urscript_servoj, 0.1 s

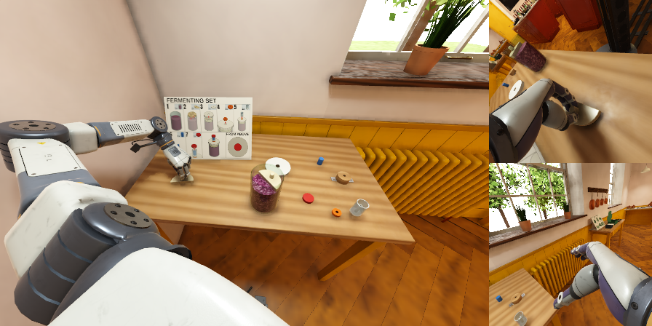R joints 14 55 36 139 -121 86 -107, 455 -360 382, 63 47 -62, 74 -60 30, 96, tips 15 -12 123, 21 106 124, 4 106 125, -13 107 122, -28 104 102. L joints 29 91 -54 78 133 -79 -116, 347 552 36, 0 0 -100, 1 100 0, 8, tips 15 -32 124, 24 -57 125, 6 -54 125, -10 -41 59, -21 -40 53. Torso joints 662. Base. Head 36 44. Camera 117 48 577, 58 42 -70, 58 -81 0
servoj([0.2362, 0.9565, 0.6249, 2.4264, -2.1163, 1.5066, -1.8642]) # right
rq_move(0) # right
set_thumb([0.015, -0.012, 0.123]) # right
set_index([0.021, 0.106, 0.124]) # right
set_middle([0.004, 0.106, 0.125]) # right
set_ring([-0.013, 0.107, 0.122]) # right
set_little([-0.028, 0.104, 0.102]) # right
servoj([0.5008, 1.5915, -0.9380, 1.3622, 2.3206, -1.3849, -2.0265]) # left
rq_move(234) # left
set_thumb([0.015, -0.032, 0.124]) # left
set_index([0.024, -0.057, 0.125]) # left
set_middle([0.006, -0.054, 0.125]) # left
set_ring([-0.010, -0.041, 0.059]) # left
set_little([-0.021, -0.040, 0.053]) # left
set_torso([0.662])
set_base([0.000, 0.000, 0.0000])
set_head([0.6208, 0.7697])

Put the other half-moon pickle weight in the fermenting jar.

servoj([0.2346, 0.9547, 0.6279, 2.4262, -2.1154, 1.5069, -1.8665]) # right
servoj([0.5159, 1.6418, -0.9202, 1.4070, 2.3582, -1.3627, -1.9339]) # left
rq_move(255) # left
set_thumb([0.016, -0.040, 0.123]) # left
set_index([0.023, -0.052, 0.124]) # left
set_middle([0.006, -0.051, 0.123]) # left
set_ring([-0.010, -0.041, 0.057]) # left
set_little([-0.021, -0.041, 0.052]) # left
set_head([0.6185, 0.7688])
